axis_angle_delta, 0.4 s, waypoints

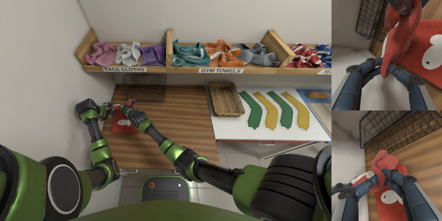R 602 260 933, 67 23 -71, -16 -89 -43, 2, tips 0 -22 143, 12 -2 145, -12 -3 145. L 599 389 933, 75 -5 -65, -64 -27 -72, 3, tips 0 5 142, 12 -13 145, -12 -15 145. Base. Head 0 57. Camera 104 2 1679, 54 0 -84, 0 -100 0

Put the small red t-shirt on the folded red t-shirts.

right position: -4.2 -0.1 -4.6; rotation: -0.04 1.00 0.04 9.4; gripper: 0.0; thumb: 0.0 2.5 -1.1; index: 0.0 -2.0 -1.3; middle: 0.0 -1.9 -1.2
left position: -4.0 0.0 -4.7; rotation: 0.01 1.00 0.00 4.5; gripper: 0.0; thumb: 0.0 -2.2 -1.4; index: 0.0 2.0 -0.9; middle: 0.0 1.8 -0.8
head: 0.0 -0.1
